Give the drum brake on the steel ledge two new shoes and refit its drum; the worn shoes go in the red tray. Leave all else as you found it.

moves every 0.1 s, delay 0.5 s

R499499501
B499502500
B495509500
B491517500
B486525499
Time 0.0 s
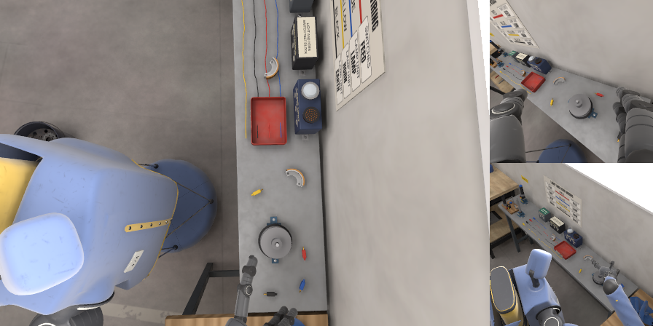C586 R515681184552561560551534421152t500408677i515590678m485590678e451670036

B482534499
B478541499
R500499502 B475547499
B472552499
B470557499
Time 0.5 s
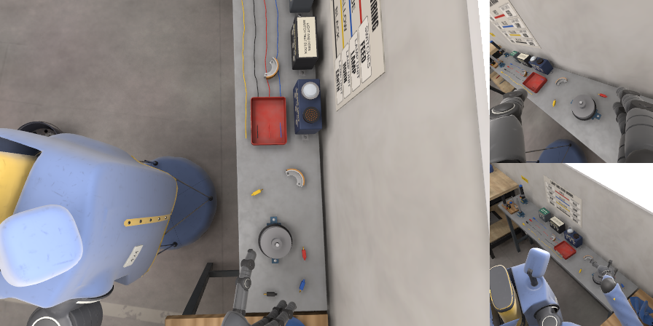C586 R514681187552561560551534421152t500408677i515590678m485590678e450670041

B468560499
B468560499
B468560499
B468559499
B469557499
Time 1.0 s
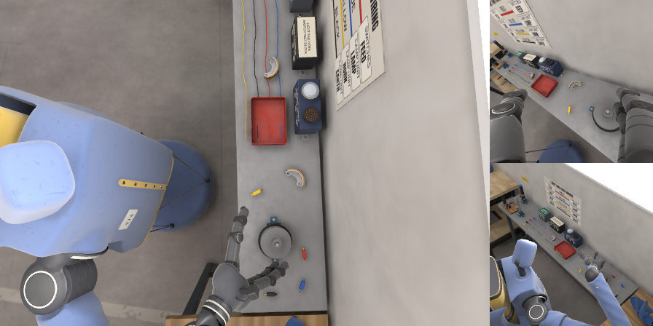C586 R509681216552561560551534421152t500408677i515590678m485590678e445670066

B472553499
B474548499
B477542499
B481535499
B485528499
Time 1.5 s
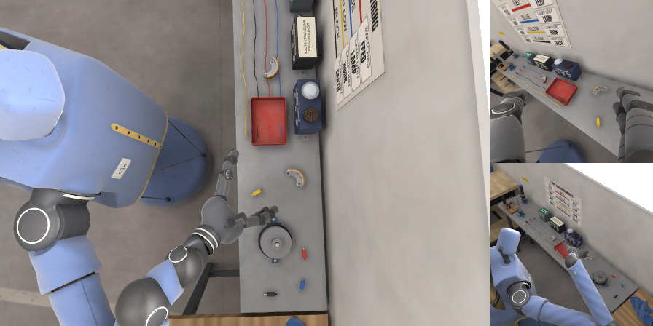C586 R503681252552561559550534421152t500408677i515590678m485590678e438670102

B490520500
B495510500
hold
hold
hold
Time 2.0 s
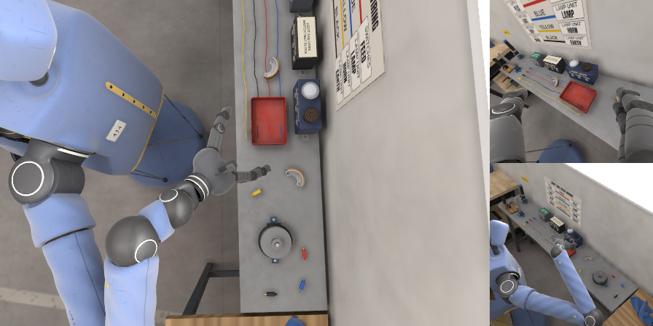C586 R498681278552561559550534420152t500408677i515590678m485590678e432671129

hold
hold
R499497501
R499494500e495499497
R499490501e496494497
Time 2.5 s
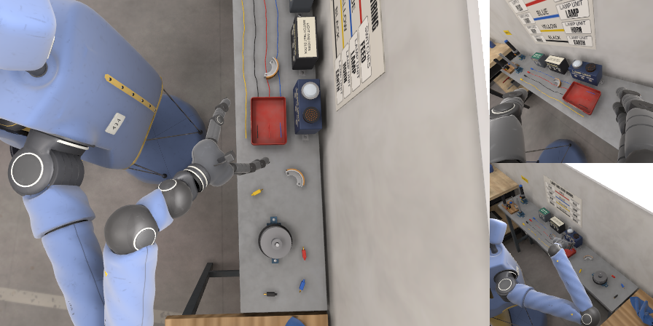C586 R498681281552561559550534420152t500408677i515590678m485590678e431671135

R500486502e496490497
R500483502e496488497
R499480501e496485497
R499476501e495481497
R499474502e496479498
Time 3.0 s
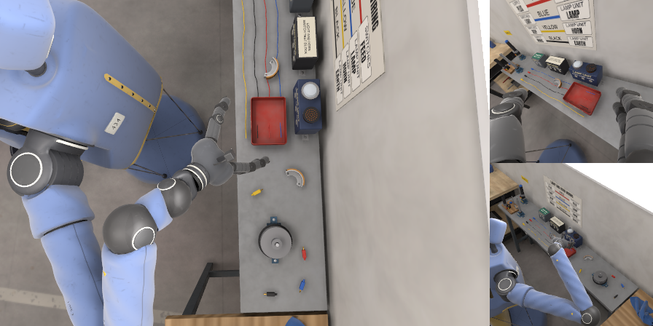C586 R498680281552561559550534420152t500408677i515590678m485590678e431669135

R499472502e497479498
R500472502e496479498
R500479501e496484497
R499481501e496486497
R499478501e496483497
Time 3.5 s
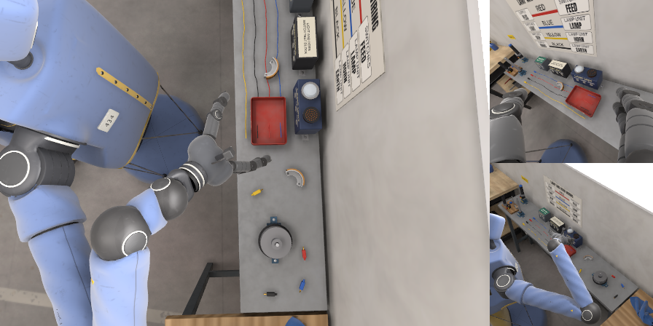C586 R498669281552561559550534420152t500408677i515590678m485590678e431660135

R499476502e496481497
R499476502e495481497
R499478502e495483497
R500480502e496485497
R500480502e496485497
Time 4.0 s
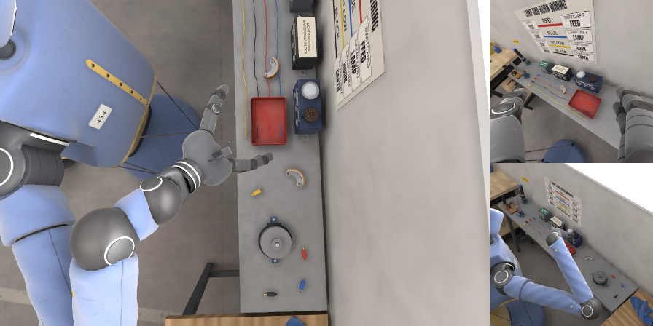C586 R498656281552561559550534420152t500408677i515590678m485590678e432647135

R499480502e496485497
R499480501e495485497
R499479501e495484497
R499478502e495483497
R499480502e496485497
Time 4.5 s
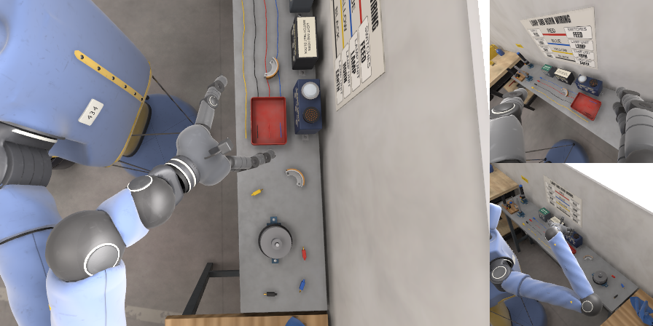C586 R498645282552561559550534420152t500408677i515590678m485590678e432636135

R499479502e496485497
R499479502e495484497
R499481502e495486497
R499483502e495488496
R500481501e496486497
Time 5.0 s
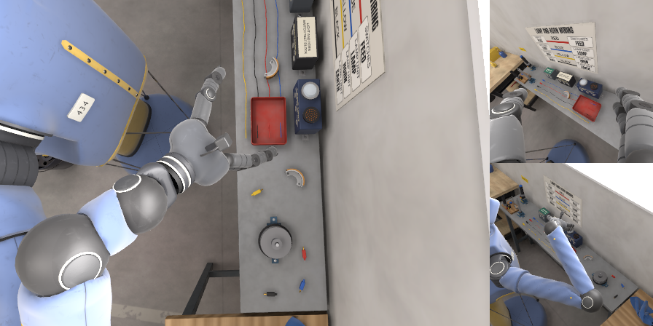C586 R498635281552561559550534420152t500408677i515590678m485590678e432625135

R500478501e495484497
R499481502e495486497
R499482502e496487497
R499479502e496484497
R499477502e495482497
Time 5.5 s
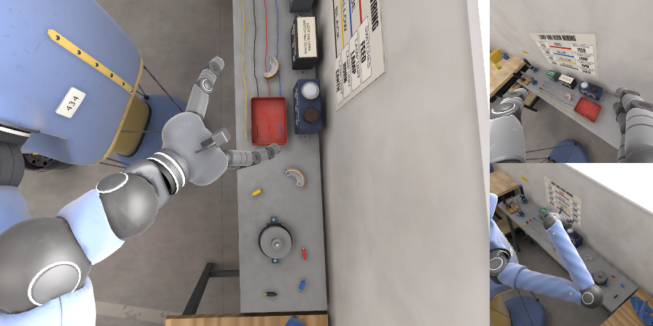C586 R498624282552561559550534420152t500408677i515590678m485590678e432615135

R499478502e495483497
R499478502e495483497
R499477502e495483497
R499481502e495486497
R499481502e495486497
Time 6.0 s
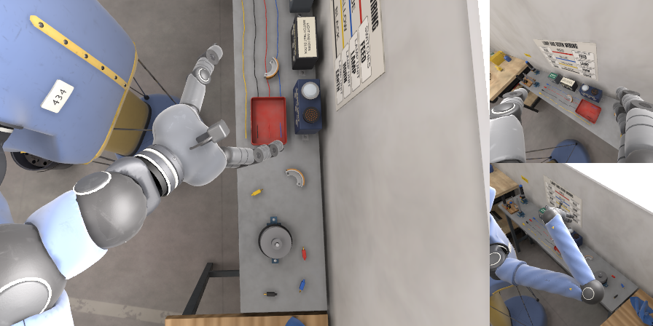C586 R498613281552561559550534420152t500408677i515590678m485590678e432604135

R499482502e495486496
R499484502e494487496
R499488502e494492496
R499492502e495498496
hold
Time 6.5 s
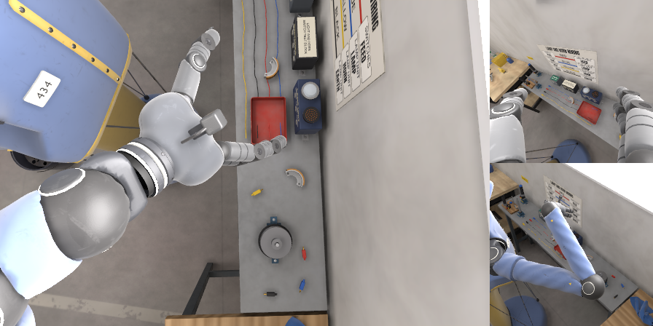C586 R498603281552561559550534420152t500408677i515590678m485590678e432593135

hold
hold
hold
R499498502
Rt500503500i500497500m500497500
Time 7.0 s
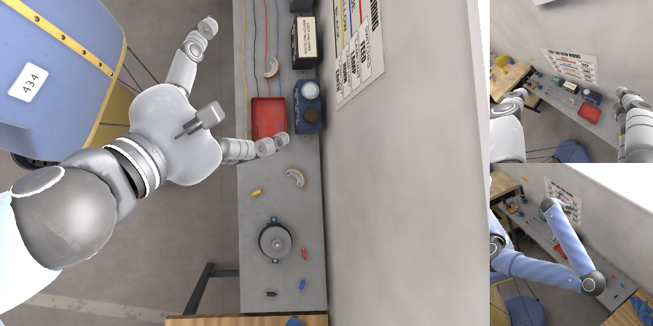C586 R498596281552561559550534420152t500408677i515590678m485590678e432586135

R501502500502503504500t500512500i500489500m500489500
R503507498505506509500i500488500m500488500
R505511496508509515500t500510499i500489499m500489499
R507515494511512519500t500508499i500490499m500490499
R509519492512515522500t500507500i500491500m500491500
R510521490513517525500t500506500i500495500m500495500
R510523490513519527500t500502500i500499500m500499500
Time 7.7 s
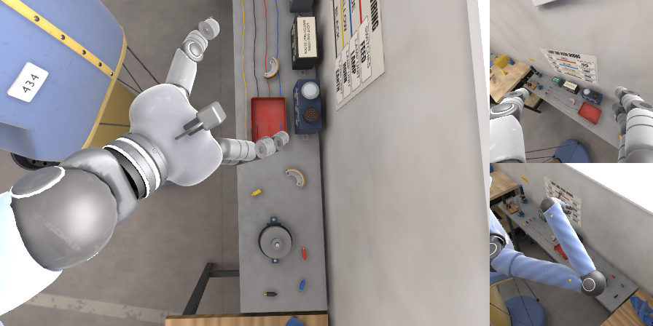C586 R498597281552562559548536420151t500412677i515586679m485586679e432586135

R510524489513520527500t500501501i500494500m500494500
R510524489513520527500t500498500i500498500m500498500e489521493
R510525488512520527500t500501500i500498500m500498500e489519494
R510525488511520527500t500512501i500493501m500493501
R510525488510520527500t500504500i500501500m500501500
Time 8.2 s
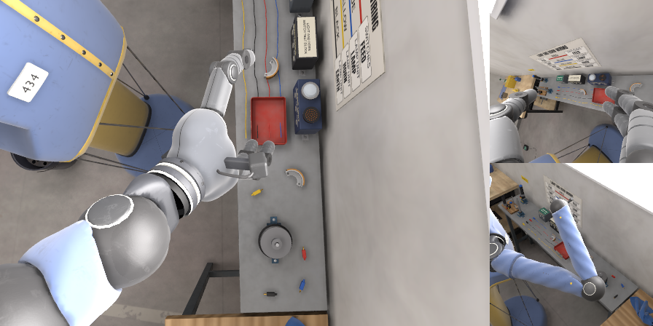C586 R502606276542567561510564424121t500427677i515570678m485570678e431594134

R510526488510520528500
R511527487509521528500
R510527486508522527500
R509528485508522528500
R509528485508522528500
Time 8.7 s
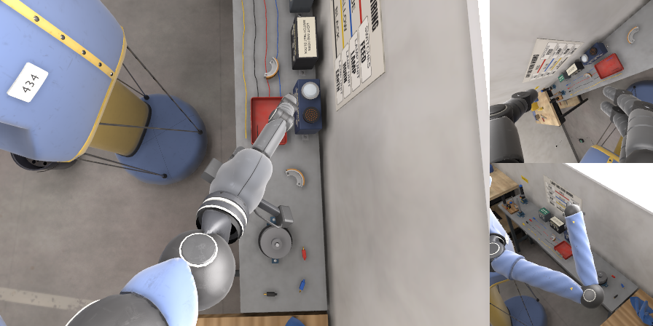C586 R508621269530570565448569450114t500430677i515566678m485566678e428605132

R510528485507522528500
R509529484506522528500e491515498
R508529484506522527500
R508530484506522528500
R507530483505522528500
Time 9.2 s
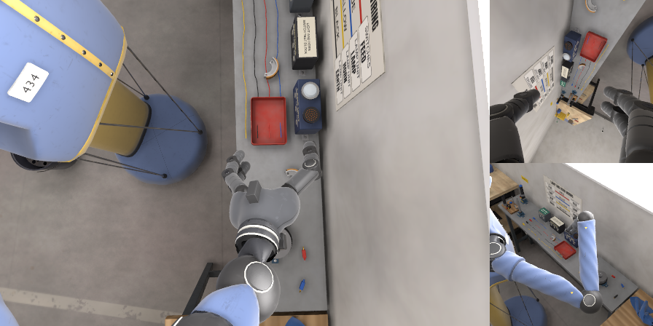C586 R513636261519571568407535490114t500431677i515568678m485568678e426615132

R507530482504522528500
R507530482504522527500
R507532482504522527500
R506532481504522528500e493513500
R504532480503522528500e493501497
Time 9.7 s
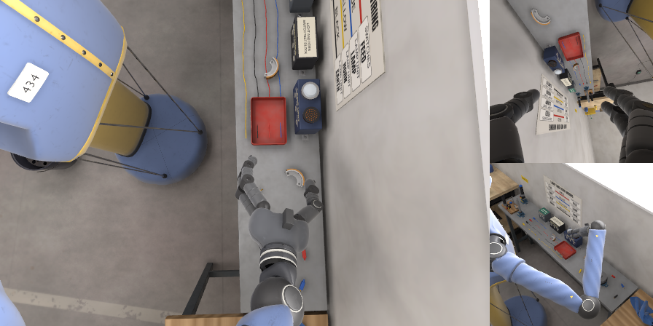C586 R518653251511569572407481532114t500431677i515568678m485568678e423625132

R504532479502522528500e493499497
R503532479502522528500e494509500
R503533479502522529500e495514502
R503533478502522528500e496513502
R502533477502522529500e495502499
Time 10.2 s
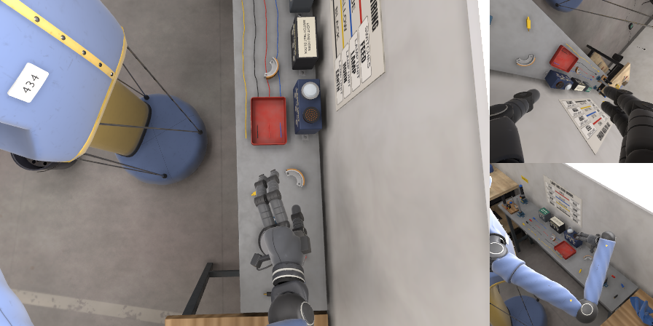C586 R522670240505566575450436559114t500431677i515568678m485568678e420633132

R500534477501522529500e496501499
R500533476500522528500e497508501
R499532476500522528500e498511502
R499529475501522529500e499501500
R498526476500521528500e500498500
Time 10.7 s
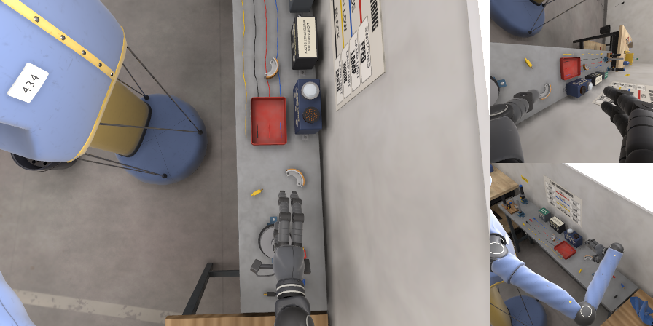C586 R524687229502563578510423563114t500431677i515568678m485568678e417637132

R497523476500520527500e499504502
R496522480500518524500e500501501
R496522482499515520500e501499501
R497520487499511514500e503501501
R498517493499507508500
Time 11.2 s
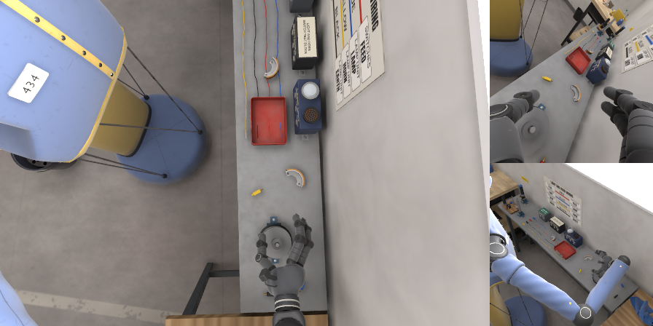C586 R525707214500560580576448539114t500431677i515568678m485568678e415639132

R499511498499503503500
R499506500500501501500
hold
R499499501
R499498501499500500500
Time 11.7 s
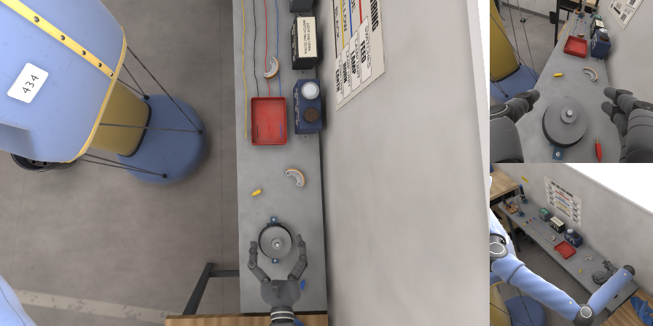C586 R523720203500560580598485511114t500431677i515568678m485568678e415640132

hold
R500500501
R502506500
R504514499
R504519499
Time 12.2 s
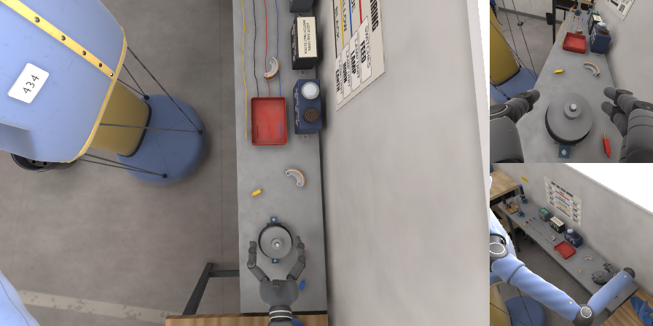C586 R523724201501560580599488508114t500431677i515568678m485568678e415642132

R503519500
R501517501
R499514501
R498509501
R499505501
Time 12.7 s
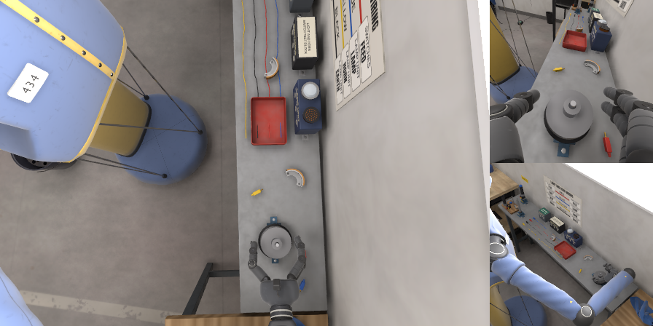C586 R524727201501560580599489508114t500431677i515568678m485568678e417643133

hold
R499499502
hold
hold
hold
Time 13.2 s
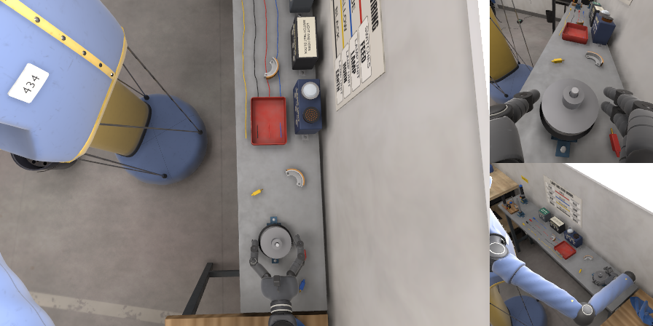C586 R525736200501560580599489508114t500431677i515568678m485568678e419646136

hold
R499498502
R499497503
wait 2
R499498501t500501500i500501500m500499500
Rt500511500m500483501
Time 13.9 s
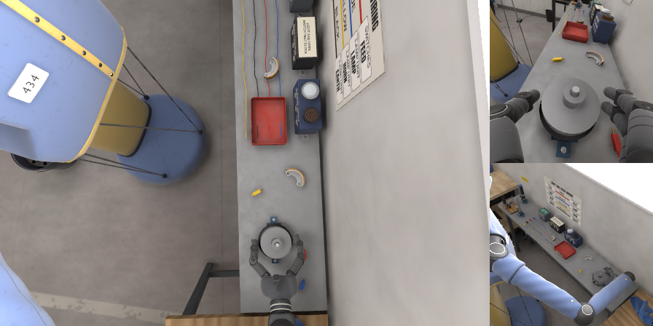C586 R525737201501560580599489508114t500431677i515568678m485568678e419647136

hold
Rt500510500m500484501
Rt500508499m500484500
Rt500510499m500484500
Rt500512499
Rt500515499
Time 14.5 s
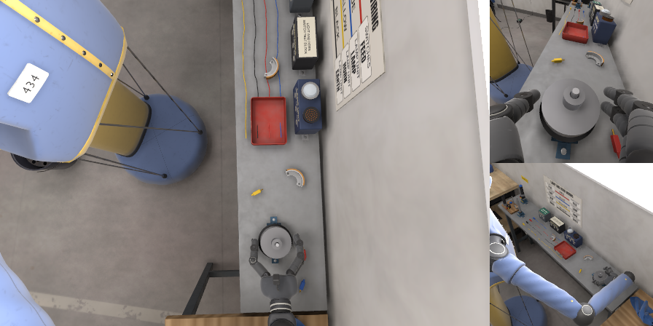C586 R525737201501560580599489508110t500433677i515568678m485565678e419647136

Rt500519499
Rt500521499
Rt500521499
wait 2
R500489501
R501479501
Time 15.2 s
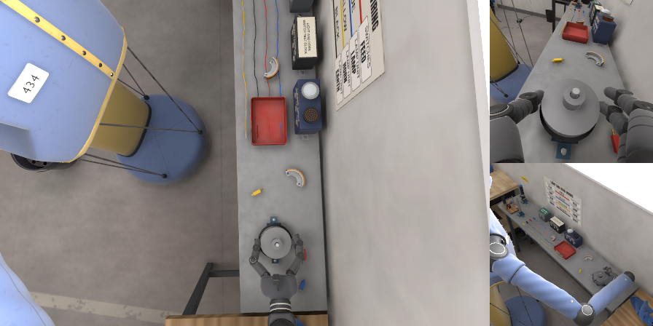C586 R525737201501560580599489508099t500442676i515568678m485559679e419647136

R501472501
R501469502
R501468502
R500469499e501483495
R494471489e497473491
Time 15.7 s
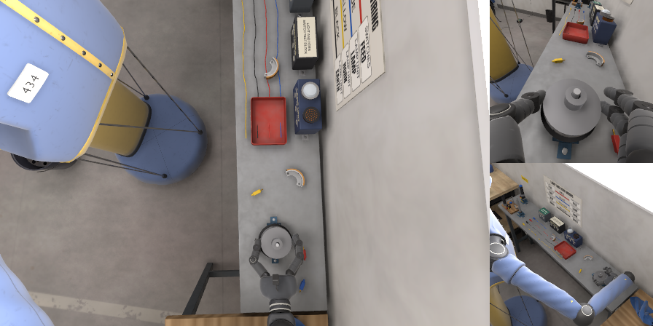C586 R524735201501560580599489508098t500444677i515568678m485561679e418646135

R486476478e490475490
R479491467e487482491
R476509460e489484493
R476519460e494488495
R478523463e498496498
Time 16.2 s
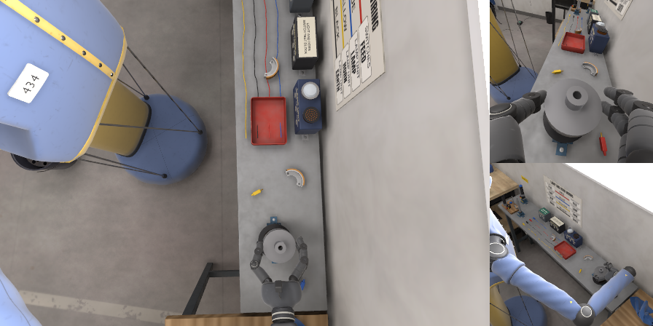C586 R525721201501561580599489507097t500446677i515568678m485563679e416640132

R482526470e502503501
R485528477e506507503
R490524487e509508504
R495518495
R498511500
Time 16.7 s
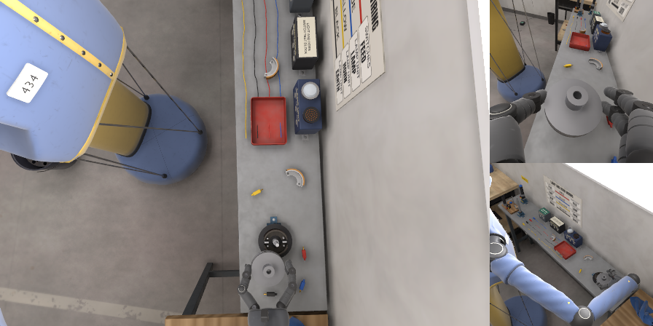C586 R514720183501560580599488507097t500446677i515568678m485563679e408629127

R499505501
hold
hold
hold
R498504502
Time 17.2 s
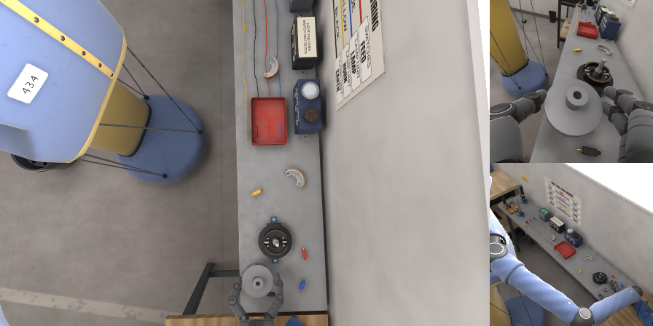C586 R508734171501560580599489507097t500446677i515568678m485563679e408632128

R498510502
R498513502499500499500
R499513502
R498511502500500499500
R498508502
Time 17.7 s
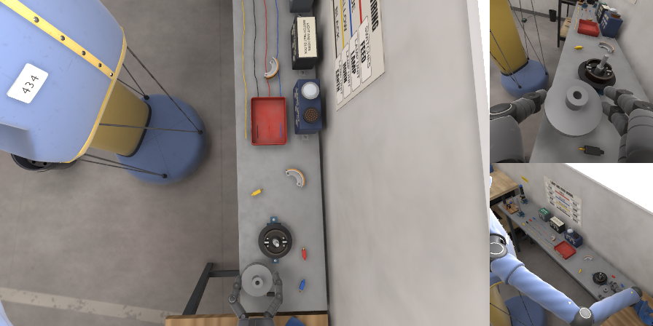C586 R508736171501560580599489508097t500446677i515568678m485563679e409633128

R499503501
hold
hold
hold
Rt500487500m500507500
